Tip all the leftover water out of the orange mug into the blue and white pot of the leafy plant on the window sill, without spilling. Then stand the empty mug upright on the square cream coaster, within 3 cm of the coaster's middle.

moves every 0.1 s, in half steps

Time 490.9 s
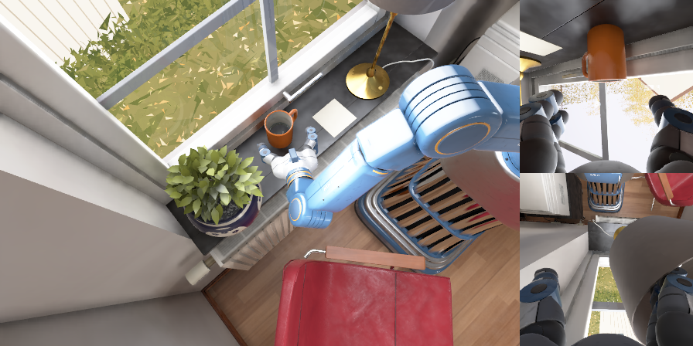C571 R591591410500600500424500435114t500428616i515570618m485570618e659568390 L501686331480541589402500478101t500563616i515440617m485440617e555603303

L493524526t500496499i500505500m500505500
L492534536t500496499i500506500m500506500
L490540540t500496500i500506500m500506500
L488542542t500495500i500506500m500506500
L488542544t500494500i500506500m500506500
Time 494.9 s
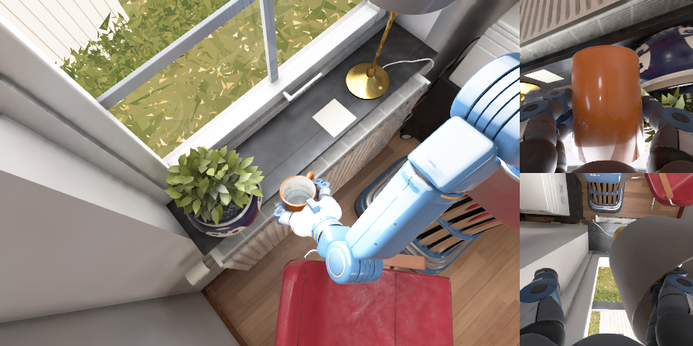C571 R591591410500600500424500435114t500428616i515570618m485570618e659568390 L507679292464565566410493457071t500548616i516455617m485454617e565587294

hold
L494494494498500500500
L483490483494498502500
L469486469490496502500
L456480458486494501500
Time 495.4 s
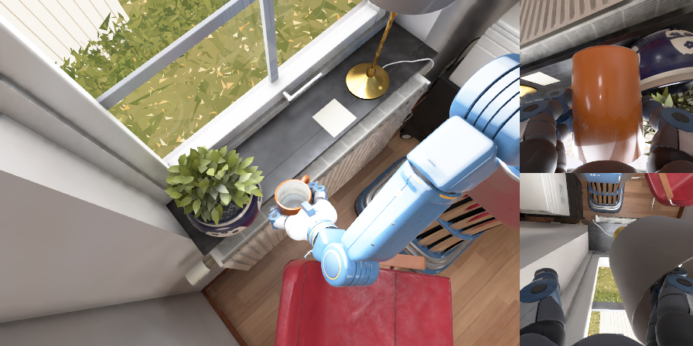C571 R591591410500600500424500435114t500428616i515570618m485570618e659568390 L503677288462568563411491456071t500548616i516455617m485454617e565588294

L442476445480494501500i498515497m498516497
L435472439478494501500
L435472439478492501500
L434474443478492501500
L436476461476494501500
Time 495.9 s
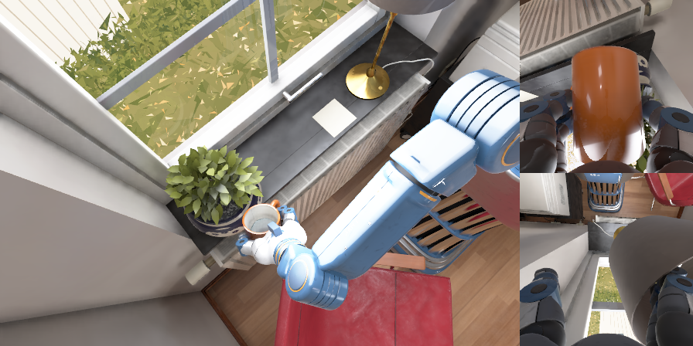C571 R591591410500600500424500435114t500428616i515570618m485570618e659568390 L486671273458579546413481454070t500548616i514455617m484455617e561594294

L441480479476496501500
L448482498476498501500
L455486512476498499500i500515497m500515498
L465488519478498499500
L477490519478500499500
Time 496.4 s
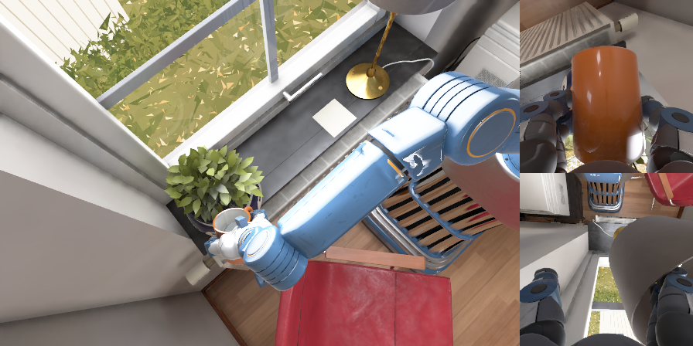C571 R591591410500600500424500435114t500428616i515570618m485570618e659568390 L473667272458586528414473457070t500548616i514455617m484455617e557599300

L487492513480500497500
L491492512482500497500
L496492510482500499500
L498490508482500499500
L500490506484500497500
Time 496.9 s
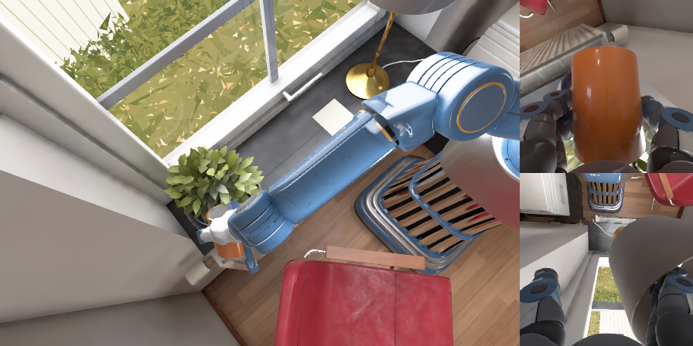C571 R591591410500600500424500435114t500428616i515570618m485570618e659568390 L469666276460591511413467463070t500548616i514455617m484455617e556599308

L498490506486500497500
L500490506486500499500
L500490506486500499500
L502488504488500499500
L502488504488500499500
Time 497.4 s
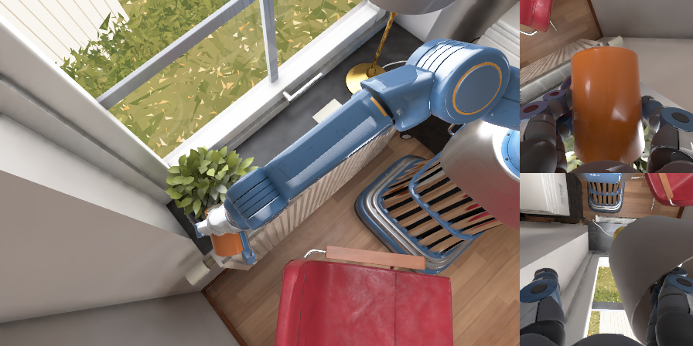C571 R591591410500600500424500435114t500428616i515570618m485570618e659568390 L468664277462592499413463467071t500548616i515455617m484454617e557599313

L502490504488500497500
L500490504490500498500
L500490506490500500500
L502490504490500500500
L502490506490500500500
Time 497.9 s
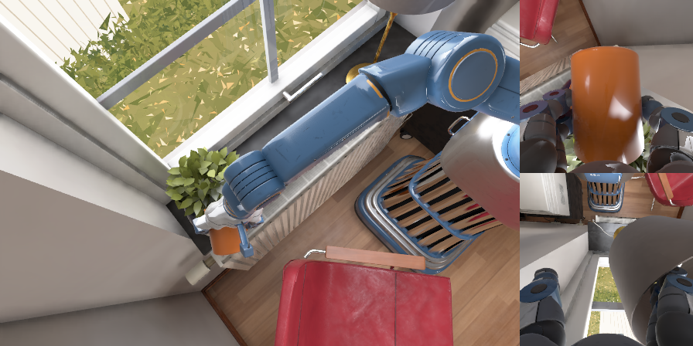C571 R591591410500600500424500435114t500428616i515570618m485570618e659568390 L468663278463592488412461471071t500548616i515455617m485454617e557600318

L502490506488500499500
L502490506490500500500
L502490506490500498500
L502490504490500498500
L502490506490500500500
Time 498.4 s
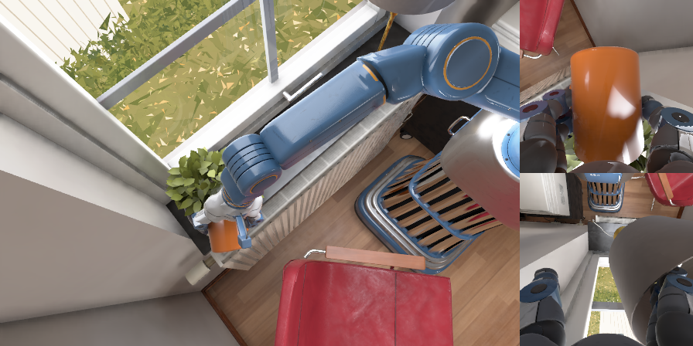C571 R591591410500600500424500435114t500428616i515570618m485570618e659568390 L468662279465591478412460475071t500548616i515455617m485454617e557601323

L502490506490500500500
L502490506490500500500
L502490504490500500500
L502490506490502500500
L502490506490502500500
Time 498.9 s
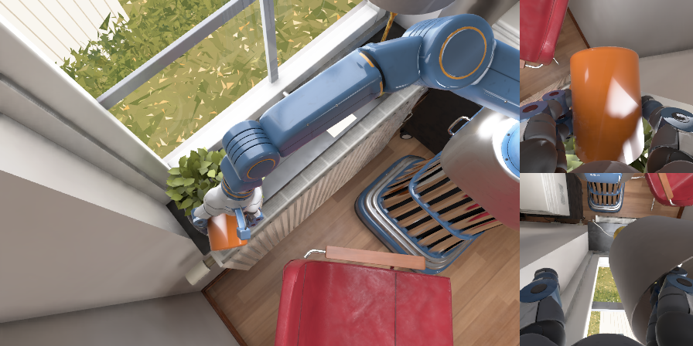C571 R591591410500600500424500435114t500428616i515570618m485570618e659568390 L468660279465589469411458479071t500548616i515455617m484454618e557603327

L502490506490500500500
L502492508490500498500
L502492508490502498500
L502494506490502500500
L502494506490500500500
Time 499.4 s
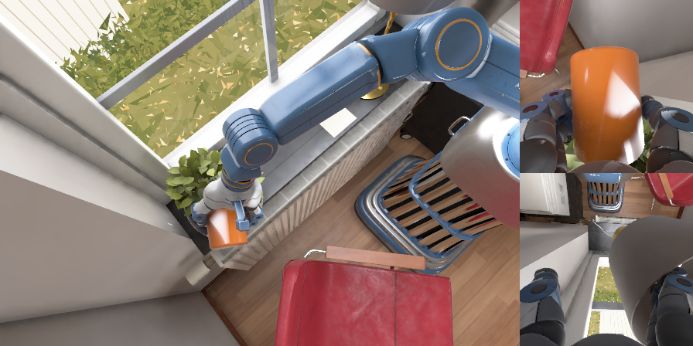C571 R591591410500600500424500435114t500428616i515570618m485570618e659568390 L468659280467586460411458484071t500548616i515455617m484454618e558605331

L502494508490500500500
L500494508490502498500
L502492506490502498500
L502492506490500500500
L502492506488500499500
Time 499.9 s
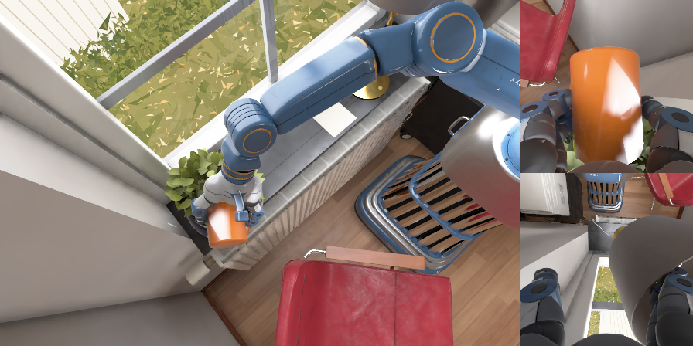C571 R591591410500600500424500435114t500428616i515570618m485570618e659568390 L469658281468581452410457488071t500548616i515455617m485454618e558607335

L502492506488500497500e499524520
L502492506488500497500
L502492506490500500500
L502492506494500500500
L502494504496500500500
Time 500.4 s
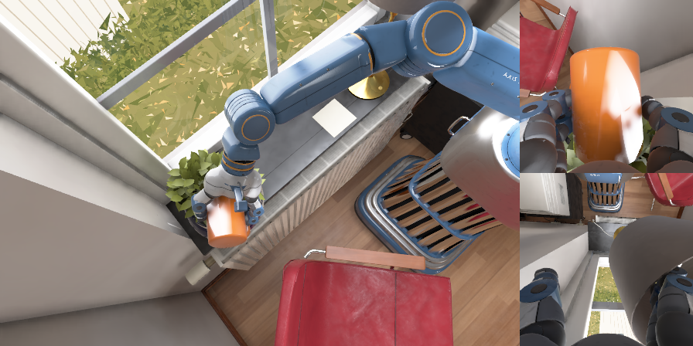C571 R591591410500600500424500435114t500428616i515570618m485570618e659568390 L469657282469577444410458492071t500548616i515455617m485454618e558612340

hold
hold
hold
hold
hold
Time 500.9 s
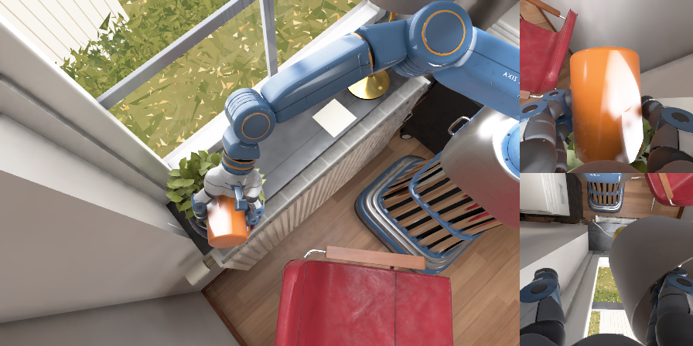C571 R591591410500600500424500435114t500428616i515570618m485570618e659568390 L469657281469576443410458493071t500548616i515455617m485454618e558612340

hold
hold
hold
hold
hold
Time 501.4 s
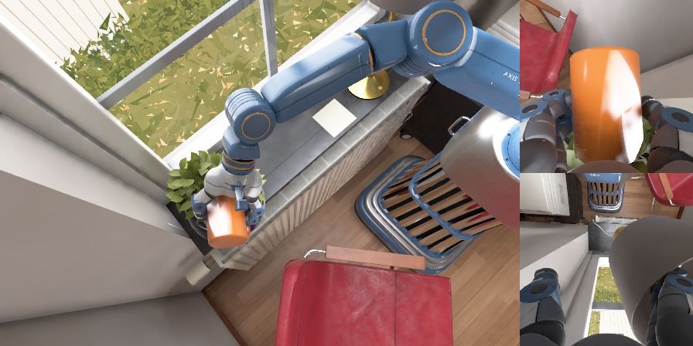C571 R591591410500600500424500435114t500428616i515570618m485570618e659568390 L469656281469576443410457493071t500548616i515455617m485454618e558612340

hold
hold
hold
hold
hold
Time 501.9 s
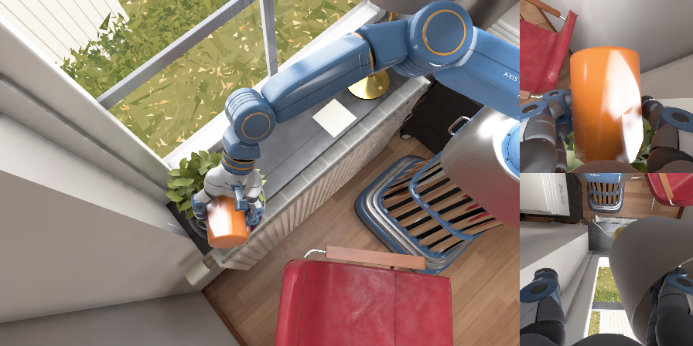C571 R591591410500600500424500435114t500428616i515570618m485570618e659568390 L469656281469576443410457493071t500548616i515455617m485454618e558612340

hold
hold
hold
hold
hold
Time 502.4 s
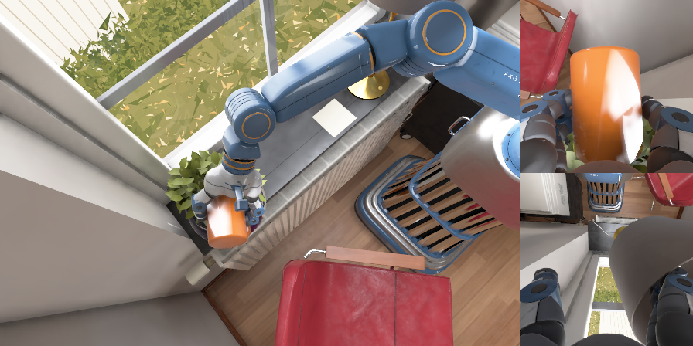C571 R591591410500600500424500435114t500428616i515570618m485570618e659568390 L469656281469576443410457492071t500548616i515455617m485454618e558612340

hold
hold
hold
hold
hold
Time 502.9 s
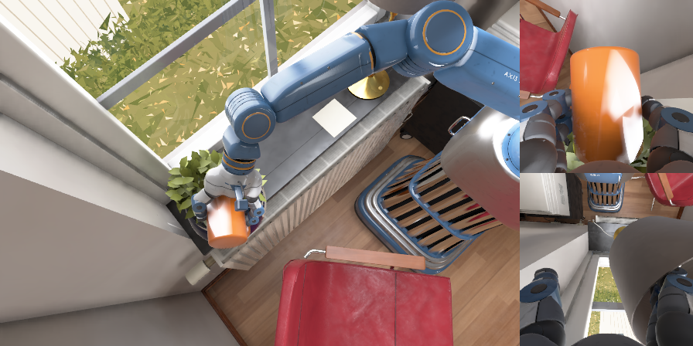C571 R591591410500600500424500435114t500428616i515570618m485570618e659568390 L469656281469576443410457492071t500548616i515455617m485454618e558612340

hold
hold
hold
hold
hold
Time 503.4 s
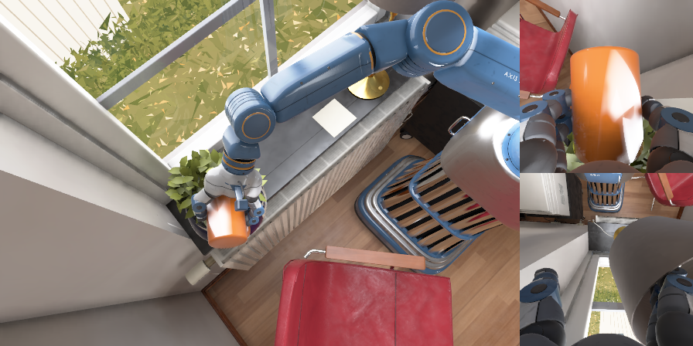C571 R591591410500600500424500435114t500428616i515570618m485570618e659568390 L469656281469576443410457492071t500548616i515455617m485454618e558612340

hold
hold
hold
hold
hold
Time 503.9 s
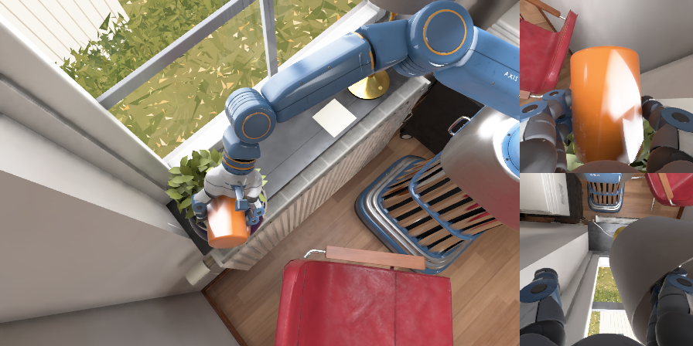C571 R591591410500600500424500435114t500428616i515570618m485570618e659568390 L469656281469576443410457492071t500548616i515455617m485454618e558612340

hold
hold
hold
hold
hold
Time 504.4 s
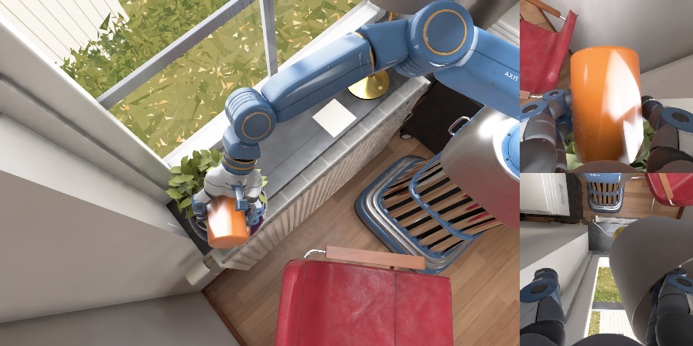C571 R591591410500600500424500435114t500428616i515570618m485570618e659568390 L469656281469576443410457492071t500548616i516455617m485454618e558612340

hold
hold
hold
hold
hold
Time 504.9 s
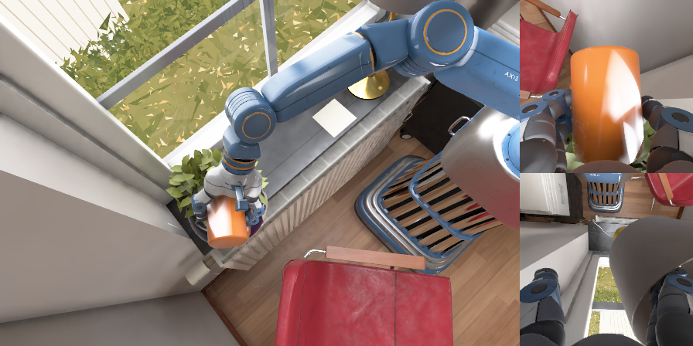C571 R591591410500600500424500435114t500428616i515570618m485570618e659568390 L469656281469576443410457492071t500548616i516455617m485454617e558612340

hold
hold
hold
hold
hold
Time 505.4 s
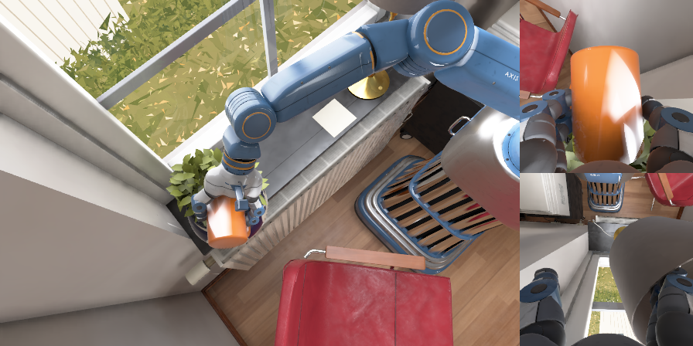C571 R591591410500600500424500435114t500428616i515570618m485570618e659568390 L469656281469576443410457492071t500548616i516455617m485454617e558612340

hold
hold
hold
hold
hold
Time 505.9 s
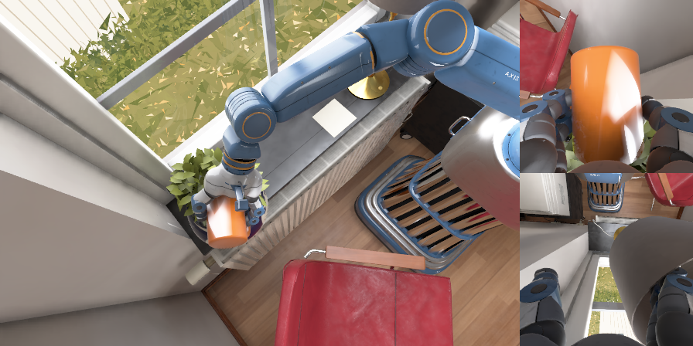C571 R591591410500600500424500435114t500428616i515570618m485570618e659568390 L469656281469576443410457492071t500548616i516455617m485454617e558612340

hold
hold
hold
hold
hold
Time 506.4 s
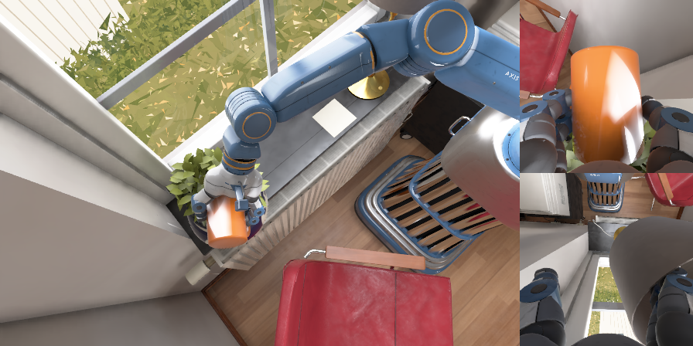C571 R591591410500600500424500435114t500428616i515570618m485570618e659568390 L469656281469576443410457492071t500548616i516455617m485454617e558612340

hold
hold
hold
hold
hold
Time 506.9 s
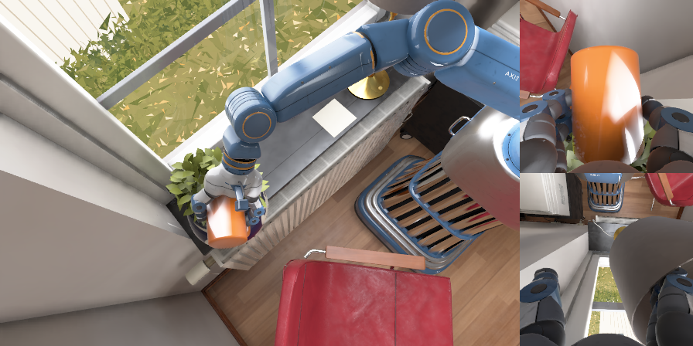C571 R591591410500600500424500435114t500428616i515570618m485570618e659568390 L469655281469576443410457492071t500548616i516455617m485454617e558612340

hold
hold
hold
hold
hold
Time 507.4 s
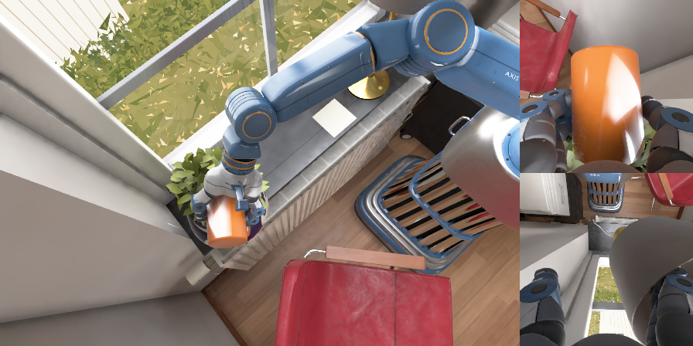C571 R591591410500600500424500435114t500428616i515570618m485570618e659568390 L469655281469576443410457492070t500548616i516455617m485454617e558612340

hold
hold
Li498515498m499515497
hold
hold
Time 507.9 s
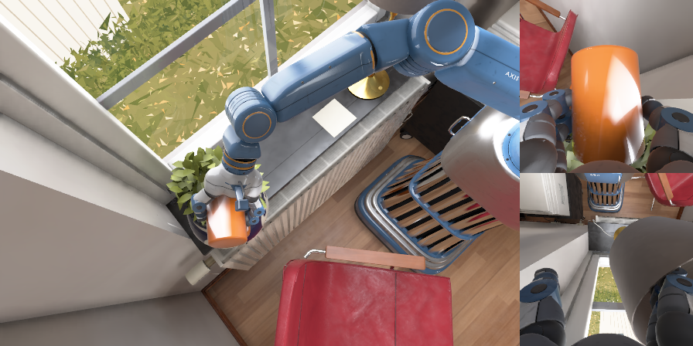C571 R592591410500600500424500435114t500428616i515570618m485570618e659568390 L469655281469576443410457492070t500548616i516455617m485455617e558612340

hold
hold
hold
hold
hold
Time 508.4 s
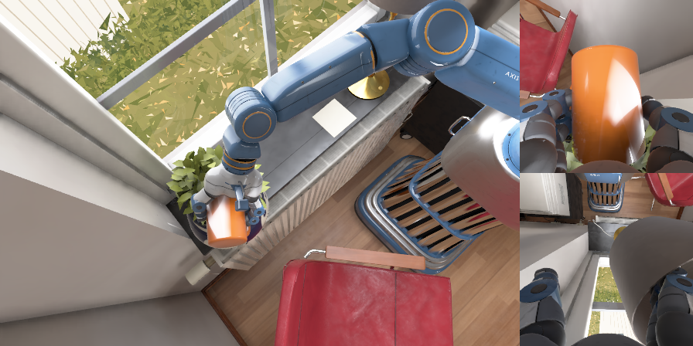C571 R592591410500600500424500435114t500428616i515570618m485570618e659568390 L469655281469576443410457492070t500548616i515455617m485455617e558612340

hold
L498508504
L498508500
L500508492
L501506484
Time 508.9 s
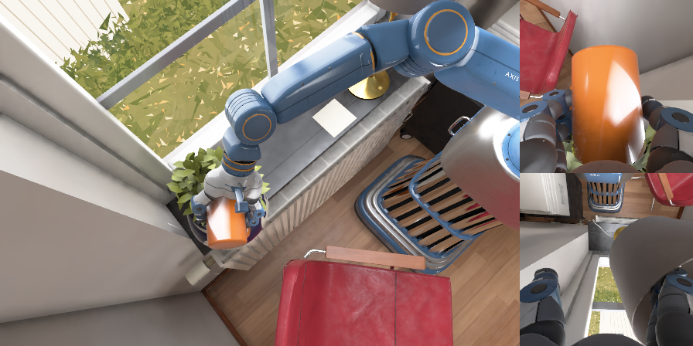C571 R591591410500600500424500435114t500428616i515570618m485570618e659568390 L469655280469576443410457492070t500548616i515455617m484455617e558611339

L501502478
L503498474
L505496472
L505494474
L505492472
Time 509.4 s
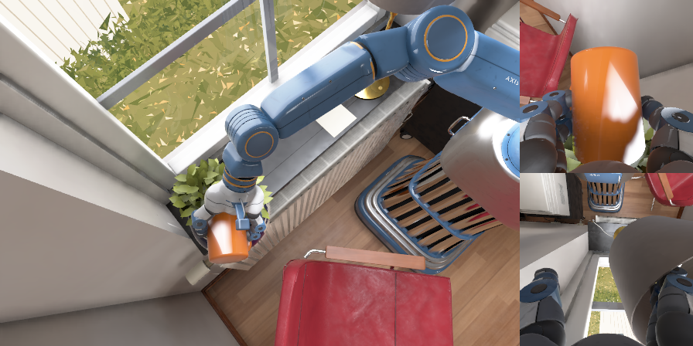C571 R591591410500600500424500435114t500428616i515570618m485570618e659568390 L470656273469576443410458493070t500548616i514455617m484455617e557610336

L505492470
L505490470
L507490472504500500500
L507490472512500503500
L507492472520500503500
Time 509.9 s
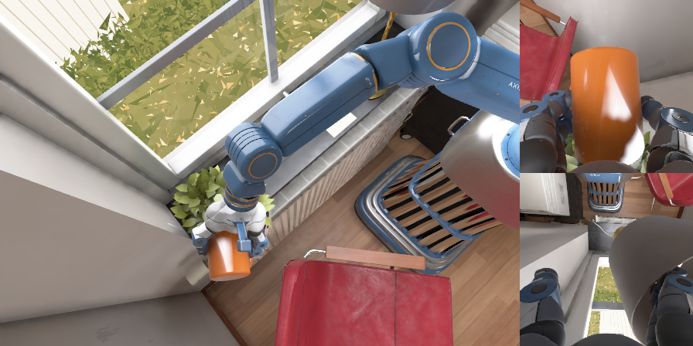C571 R591591410500600500424500435114t500428616i515570618m485570618e659568390 L471655264469578446410458491070t500548616i515455617m484454617e556608330

L507500474528500503500m501515497
L505506474536500504500
L507512472540500506500
L509520472542500506500
L513528477544498506500
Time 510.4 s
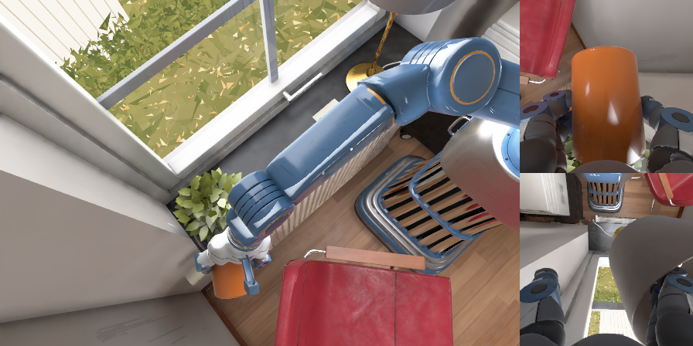C571 R591591410500600500424500435114t500428616i515570618m485570618e659568390 L472658257465590473412459477070t500548616i514455617m483455617e556601313

L515536483546498508500
L518542489546496510500
L520548491548496510500
L520550491550496508500i500516498m503515498
L522552489550496508500
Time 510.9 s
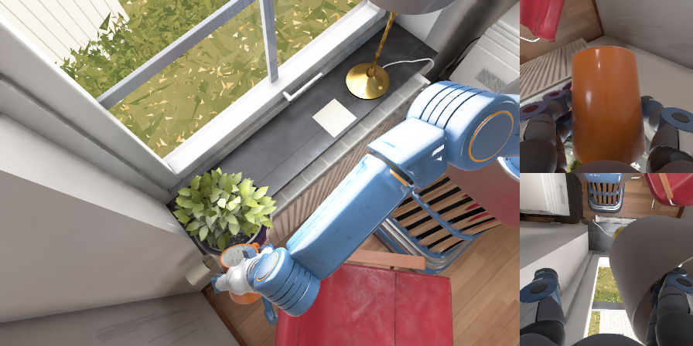C571 R591591410500600500424500435114t500428616i515570618m485570618e659568390 L477670253458590513416467457070t500548616i514455617m484455617e556601295

L520554491550496510500
L518556495550496510500
L516558499550496510500
L514562501550496508500
L514562505550496508500
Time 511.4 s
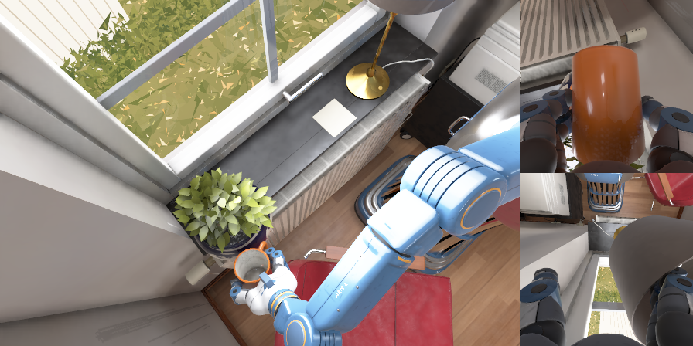C571 R591591410500600500424500435114t500428616i515570618m485570618e659568390 L481686252449570550420483442070t500548616i516455617m485455617e556615277

L512562505548496510500
L510558504544496510500
L510550504538496508500
L508534504528498505500
L506518502516500503500
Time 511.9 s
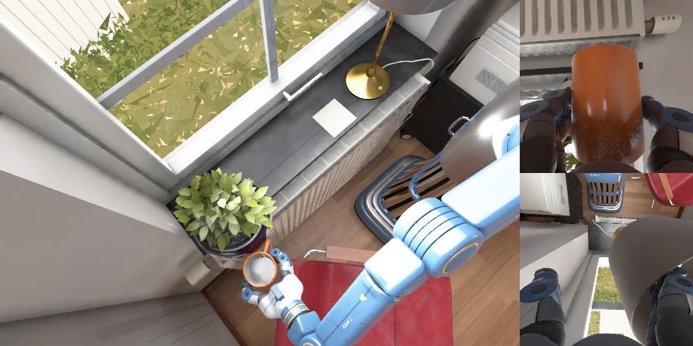C571 R591591410500600500424500435114t500428616i515570618m485570618e659568390 L483701253443543570423500436070t500548616i516455617m485455617e559637265

L504506502
L502500500502498500500
hold
hold
L500500504
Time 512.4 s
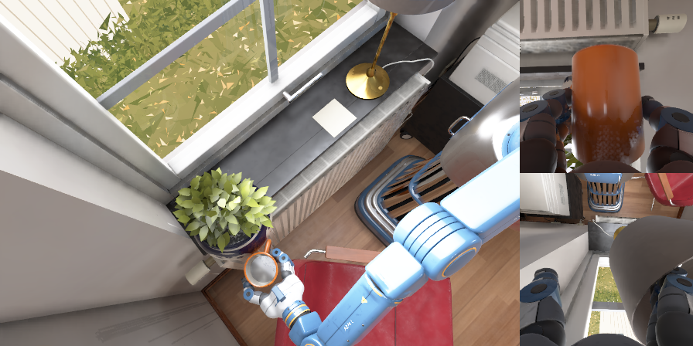C571 R591591410500600500424500435114t500428616i515570618m485570618e659568390 L484702254442541571423502436070t500548616i516455617m485455617e559639264

L502500508
L501498514i497515498m500515498
L499496520
L497498522
L493498526
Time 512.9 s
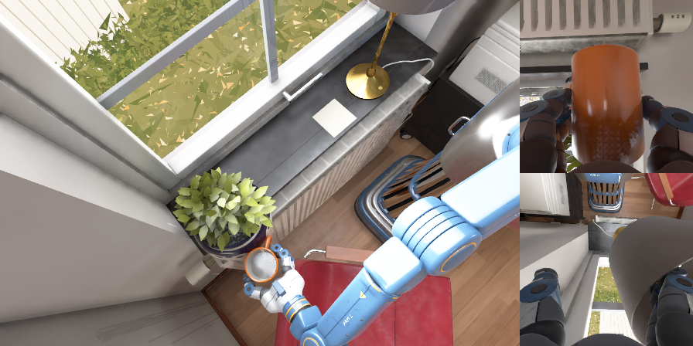C571 R591591410500600500424500435114t500428616i515570618m485570618e659568390 L484702256442541570424502435070t500548616i516455617m485455617e558636266

L489498528500502500500
L485496531
L481496533
L479498533
L481498533
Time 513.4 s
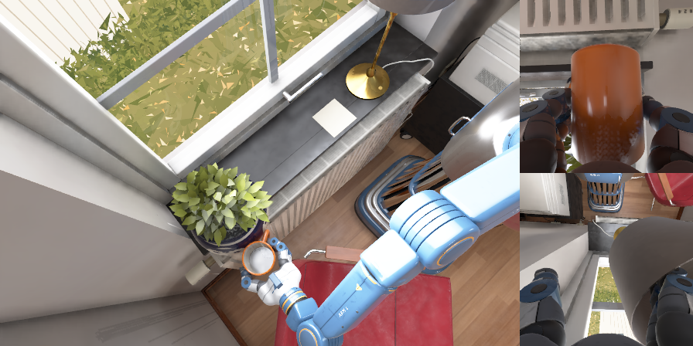C571 R591591409500600500424500435114t500428616i515570618m485570618e659568390 L482702260442542570424502436070t500548615i516456617m486455617e557635269

L481498533
L481498533
L481498533
L479498533i496515498m498515498
L479498533
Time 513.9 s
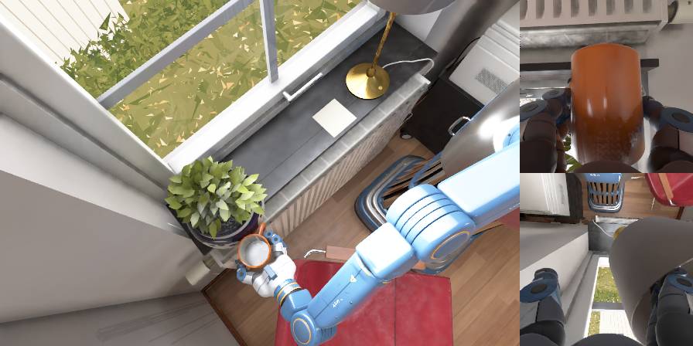C571 R591591409500600500424500435114t500428616i515570618m485570618e659568390 L479702265442542570423502436070t500548615i516455617m486455617e556634271

L481498533
L483496531
L483496527
L485496523
hold
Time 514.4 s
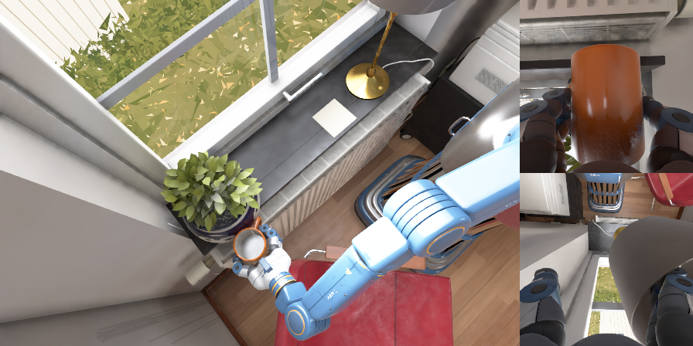C571 R591591409500600500424500435114t500428616i515570618m485570618e659568390 L477702268442542570423502436070t500548615i516455617m486455617e555634273

hold
hold
hold
hold
hold
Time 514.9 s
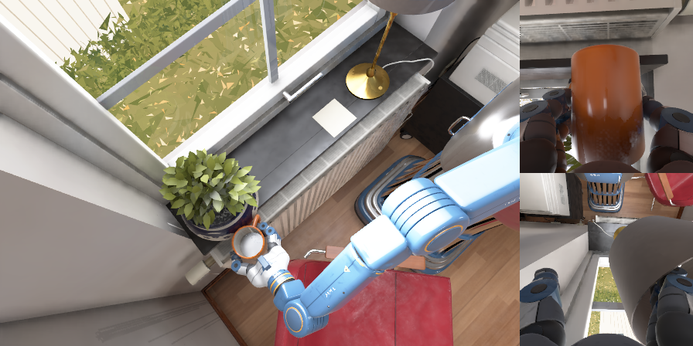C571 R591591410500600500424500435114t500428616i515570618m485570618e659568390 L476702270442542570423502436070t500548615i516455617m485455617e555635273

hold
hold
hold
hold
hold
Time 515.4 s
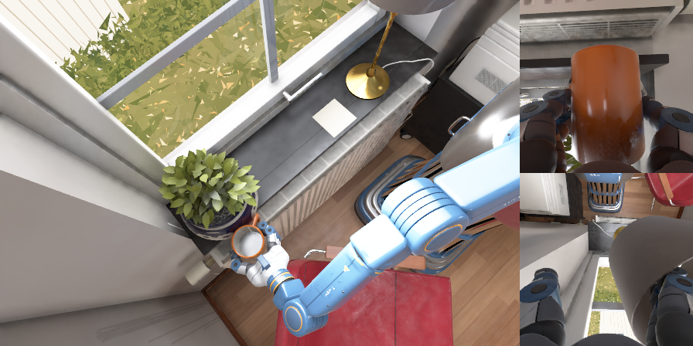C571 R591591410500600500424500435114t500428616i515570618m485570618e659568390 L476702270443542570423502436070t500548615i515455617m485455617e554635273

hold
hold
hold
hold
hold
